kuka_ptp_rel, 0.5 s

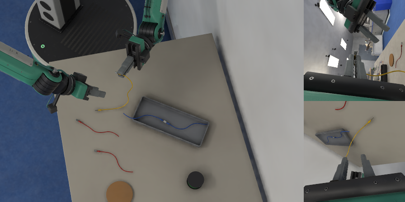R joints -5 87 -32 102 -46 22 60, 493 -486 132, 53 48 -70, -84 16 -53, 32. L joints 56 -20 -106 39 43 43 103, 535 -404 190, 6 -98 21, 23 -19 -96, 4. Torso joints 819. Camera 947 -979 1703, -17 33 -93, 84 54 4

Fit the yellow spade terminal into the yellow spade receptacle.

R: PTP_REL {A1 14.10, A2 -7.79, A3 -4.15, A4 -1.17, A5 -43.48, A6 23.22, A7 60.62}
L: PTP_REL {A1 0.03, A2 0.05, A3 0.02, A4 0.06, A5 0.01, A6 -0.02, A7 -0.01}
L: GRIP(0.0)
